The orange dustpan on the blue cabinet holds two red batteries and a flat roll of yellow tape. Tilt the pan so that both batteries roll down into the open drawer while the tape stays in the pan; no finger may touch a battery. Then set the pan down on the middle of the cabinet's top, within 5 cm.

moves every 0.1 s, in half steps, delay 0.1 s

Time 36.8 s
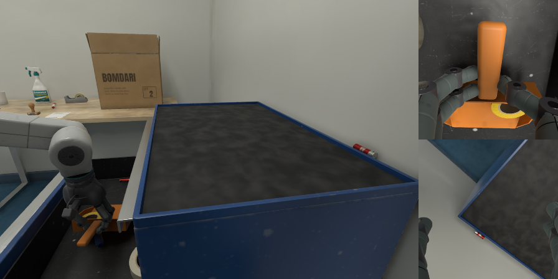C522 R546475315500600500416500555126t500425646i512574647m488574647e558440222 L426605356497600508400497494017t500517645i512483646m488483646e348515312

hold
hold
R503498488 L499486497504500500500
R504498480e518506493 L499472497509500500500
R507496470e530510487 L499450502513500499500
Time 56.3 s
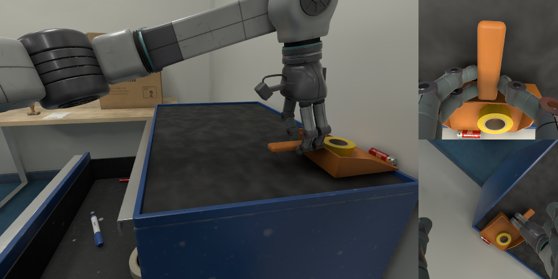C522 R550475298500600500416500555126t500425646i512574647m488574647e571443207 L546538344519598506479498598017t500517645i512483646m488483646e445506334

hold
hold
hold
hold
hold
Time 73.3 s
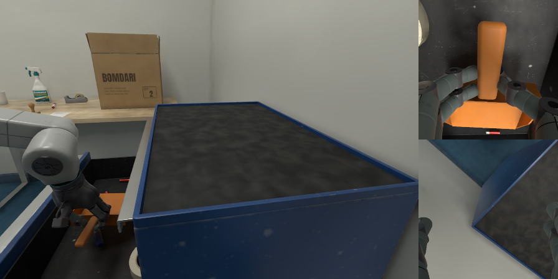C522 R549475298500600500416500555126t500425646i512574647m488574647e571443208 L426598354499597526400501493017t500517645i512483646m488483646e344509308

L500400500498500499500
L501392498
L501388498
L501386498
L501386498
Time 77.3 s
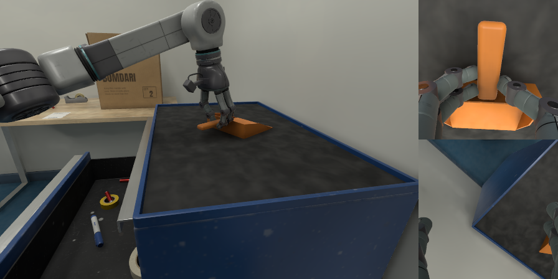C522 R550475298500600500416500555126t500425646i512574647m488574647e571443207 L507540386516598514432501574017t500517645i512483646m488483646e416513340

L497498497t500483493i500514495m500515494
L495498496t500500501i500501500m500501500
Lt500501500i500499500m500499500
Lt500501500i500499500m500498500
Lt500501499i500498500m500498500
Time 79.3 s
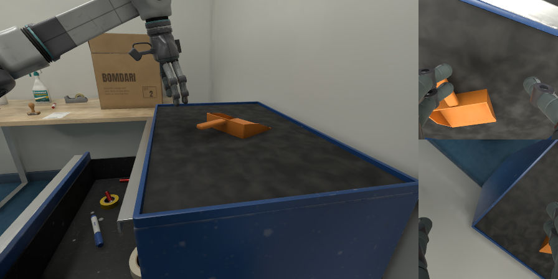C522 R549475298500600500416500555126t500425646i512574647m488574647e571443207 L472525393515598509461498592081t500550645i512451647m488451646e393508339

L397496520502538505500
L397496520500536504500
L397496520499536506500
L393496518501538507500
L398496518502538505500
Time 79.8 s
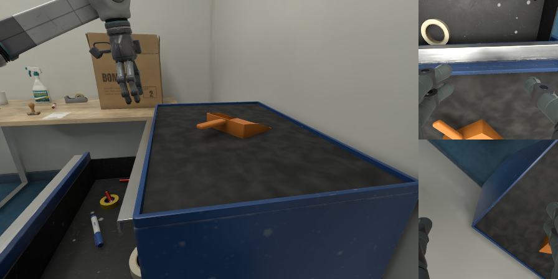C522 R549475298500600500416500555126t500425646i512574647m488574647e571443207 L447525398513599505490496599082t500550645i512451647m488451646e380507335

L397498520502538505500
L405510517499536506500
L410524515501538507500
L424546513502538505500
L438564512502536505500
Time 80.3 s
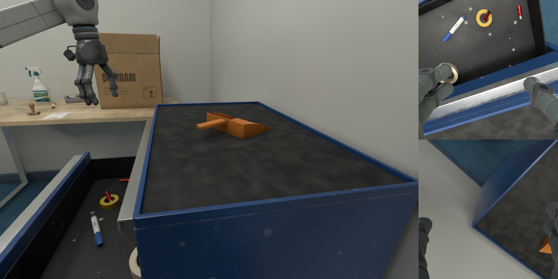C522 R549475298500600500416500555126t500425646i512574647m488574647e571443207 L421529403510600502525495597082t500550645i512451647m488451646e369507330

L456584507499538506500
L472594503501538507500
L489598500502536505500
L497600497502536505500
L502598496500538504500
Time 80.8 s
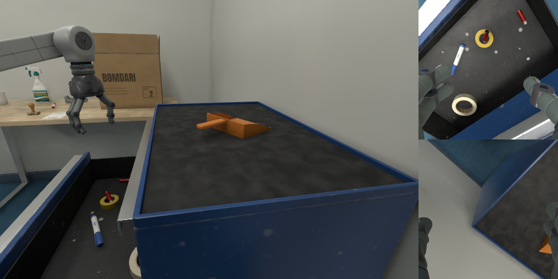C522 R549475298500600500416500555126t500425646i512574647m488574647e571443207 L413556405504600500558497581082t500550645i512451647m488451646e362513325

L502600496500538504500
L502598496502534505500
L502600496502532505500
L501596498501524503500e513520506
L501594498502516501500
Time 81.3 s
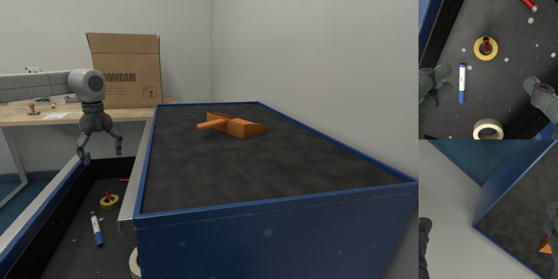C522 R549475298500600500416500555126t500425646i512574647m488574647e571443207 L413580405500600500579500561082t500550645i512451647m488451646e363518325

L501582498502508501500
L502566496
L502546496
L499528497
L499512497
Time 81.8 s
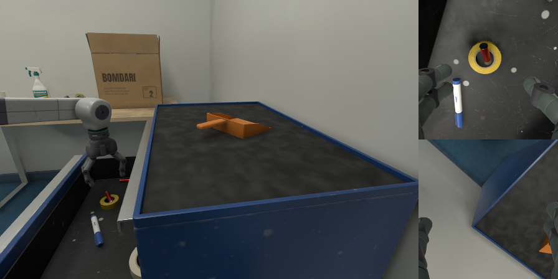C522 R549475298500600500416500555126t500425646i512574647m488574647e571443207 L413599405500600500582500557082t500550645i512451647m488451646e365523325

hold
hold
hold
hold
hold
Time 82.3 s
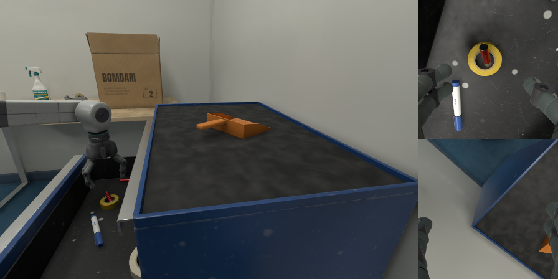C522 R549475298500600500416500555126t500425646i512574647m488574647e571443207 L413601405500600500582500557082t500550645i512451647m488451646e365523325

L502494496
hold
hold
hold
L499516497t500498500i500501500m500501500
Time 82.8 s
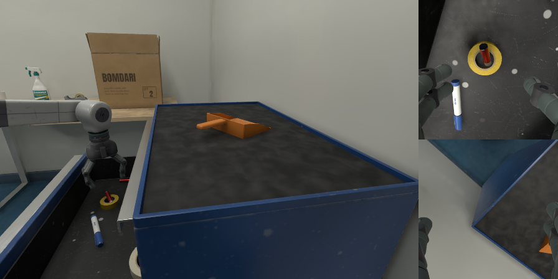C522 R549475298500600500416500555126t500425646i512574647m488574647e571443207 L413600405500600500582500557082t500550645i512451647m488451646e365523325

L497540497t500492500i500505500m500506500
L495564496t500497500i500502500m500503500
L495572498t500495500i500504500m500504500
L495568496500502500500t500488499i500510500m500509500
L499554497t500501500i500502500m500502500
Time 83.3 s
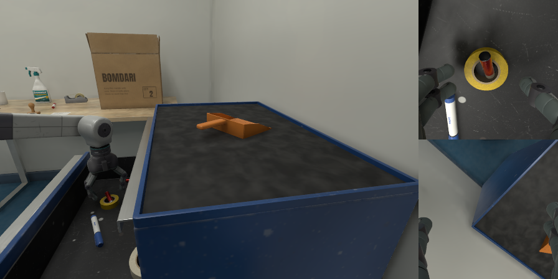C522 R549475298500600500416500555126t500425646i512574647m488574647e571443208 L412615405500600500582500557072t500544645i512455647m488455646e368527326

L499534497i500498500m500498500
L500518496
L499504497t500504500
hold
hold
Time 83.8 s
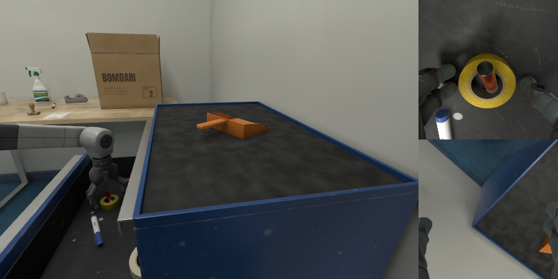C522 R549475298500600500416500555126t500425646i512574647m488574647e571443207 L412622405500600500582500557074t500546646i512455647m488455646e370531326

hold
L501496498t500495500i500505500m500505500
hold
Lt500495500i500505500m500505500
Lt500495500i500505500m500505500
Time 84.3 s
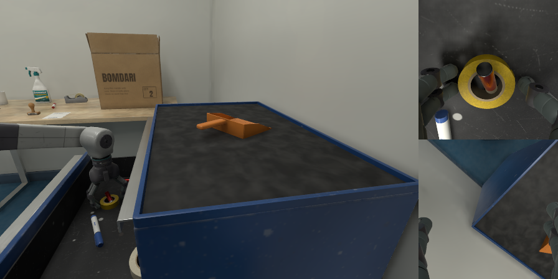C522 R549475298500600500416500555126t500425646i512574647m488574647e571443207 L412622405500600500582500557067t500543646i512458647m488459646e370531326

Lt500495500i500505500m500505500
Lt500495500i500505500m500505500
Lt500495500i500505500m500505500
Lt500495500i500505500m500505500
Lt500499500i500501500m500501500
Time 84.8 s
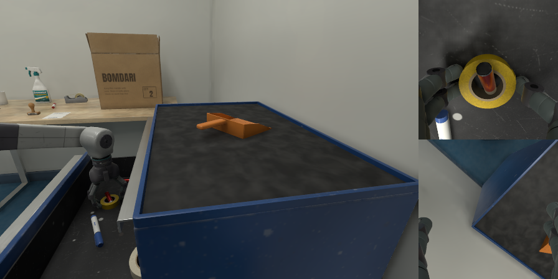C522 R549475298500600500416500555126t500425646i512574647m488574647e571443207 L412622405500600500582500557056t500537646i512464647m488464647e370531326

Lt500494499i500504499m500504499
Lt500488498i500508499m500509499
Lt500483496i500512498m500512498
Lm500512498
Lt500483496i500513498m500513498
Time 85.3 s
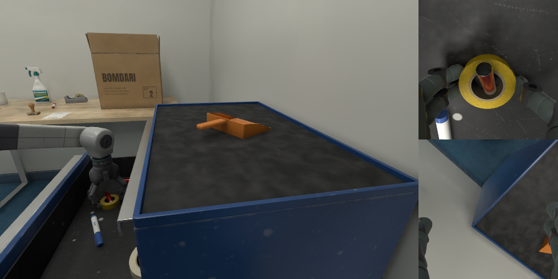C522 R549475298500600500416500555126t500425646i512574647m488574647e571443207 L412622405500600500582500557053t500536645i512465647m488465646e370531326

Lm500514498
Lt500484497
hold
hold
L501492498
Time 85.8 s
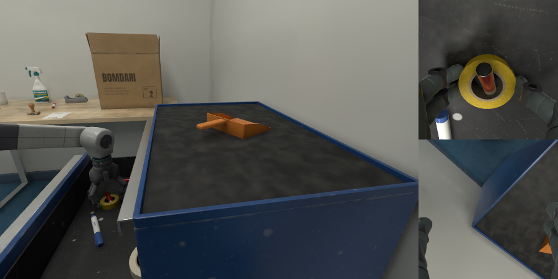C522 R549475298500600500416500555126t500425646i512574647m488574647e571443207 L412622405500600500582500557053t500535645i512466647m488465646e370531326

L501488498
L501482498
L499476497
L499470497
L499468497
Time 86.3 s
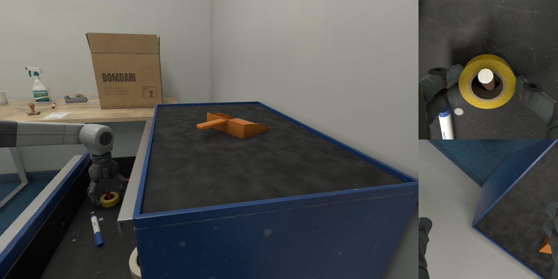C522 R549475298500600500416500555126t500425646i512574647m488574647e571443207 L412619405500600500582500557053t500536645i512466647m488465646e369530326

L501464498
L497460501
L497456501
L502456501
L505462498
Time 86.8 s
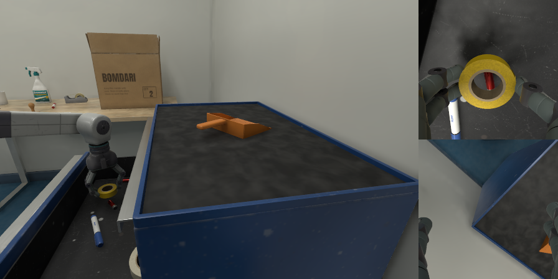C522 R549475298500600500416500555126t500425646i512574647m488574647e571443207 L411610406500600500582500557053t500536645i512466647m488465646e367527326

L507466499
L504474500
L503486499
hold
hold
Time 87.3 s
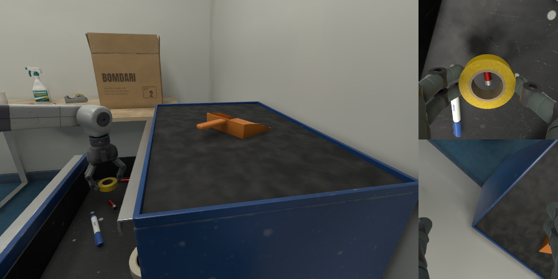C522 R549475298500600500416500555126t500425646i512574647m488574647e571443207 L412604406500600500582500557053t500536645i512466647m488465646e366525326

L501482498
L501468498
L499444497
L500426496
L502406496
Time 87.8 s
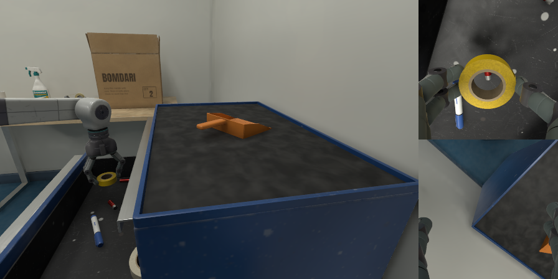C522 R549475298500600500416500555126t500425646i512574647m488574647e571443207 L412596406500600500582500557053t500536645i512466647m488465646e365523326

L502398496500498500500
L501390498500494500500
L499394497498490499500
L499392497499484497500
L501394498500476496500
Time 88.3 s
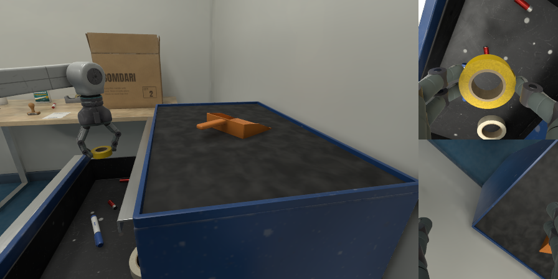C522 R549475298500600500416500555126t500425646i512574647m488574647e571443207 L412570406501600500579500561053t500536645i512466647m488465646e363516325

L501390498500468496500
L502392496499464497500
L511392496499462497500
L524398495500460496500e527472518
L543408493500460496500
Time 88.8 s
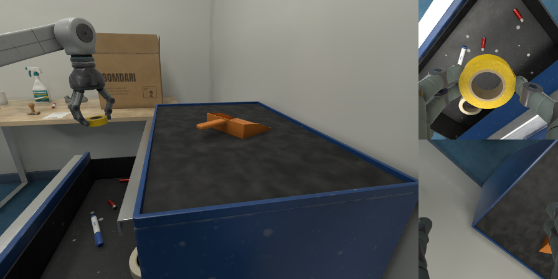C522 R549475298500600500416500555126t500425646i512574647m488574647e571443207 L415541406505600500554497584053t500536645i512466647m488465646e366509328

L562420493500462496500
L580446492500462496500
L594464491500460496500
L605482490500460496500
L608490489500462496500
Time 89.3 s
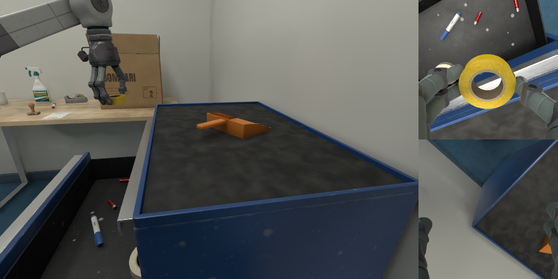C522 R550475298500600500416500555126t500425646i512574647m488574647e571443207 L433528405508600502524496597053t500536645i512466647m488465646e375506333

L610496488500462496500
L612496488500462496500
L610498489501462494500
L611496490501462494500
L610496488500462496500
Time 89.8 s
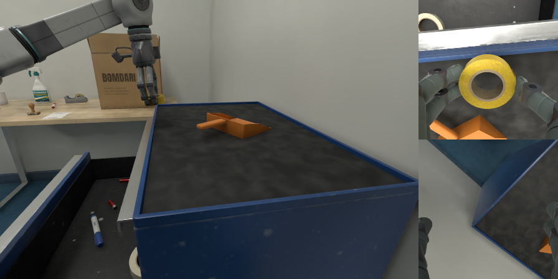C522 R550475298500600500416500555126t500425646i512574647m488574647e571443207 L466528402512599505486496599053t500536645i512466647m488465646e396506339

L612496488500460496500
L610496488501460494500
L612496488501462494500
L612496488502462496500
L606496488502462496500
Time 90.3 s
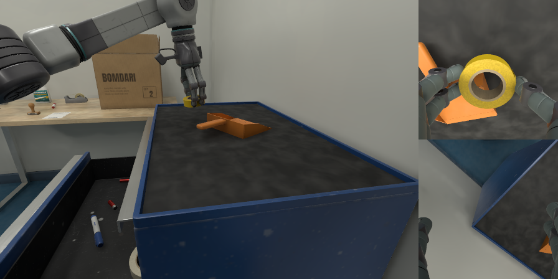C522 R549475298500600500416500555126t500425646i512574647m488574647e571443207 L492528401513599509455498589053t500536645i512466647m488465646e413504341

L602500488500466496500
L590504490500470496500
L576508492502478496500
L562510493502486496500
L542508494
